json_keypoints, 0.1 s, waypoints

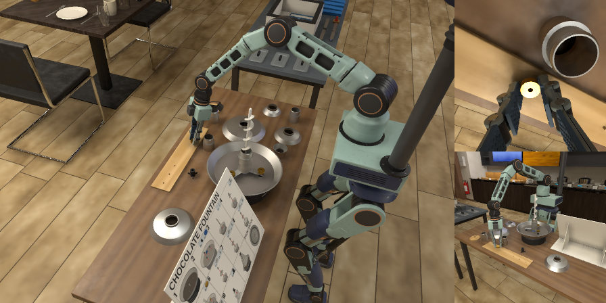R 662 -20 744, 14 14 -98, -72 70 0, 25. Base. Camera 166 1033 1777, 22 -69 -69, -94 -34 4
{"arm": {"points": [645.3, -36.8, 861.7, 677.9, -35.5, 744.0, 645.6, -4.1, 744.0]}, "base": [0.0, 0.0, 0.000]}

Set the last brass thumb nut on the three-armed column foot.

{"arm": {"points": [645.0, -36.7, 863.6, 676.0, -34.0, 746.0, 647.4, -5.6, 746.0]}, "base": [0.2, -0.1, 0.000]}
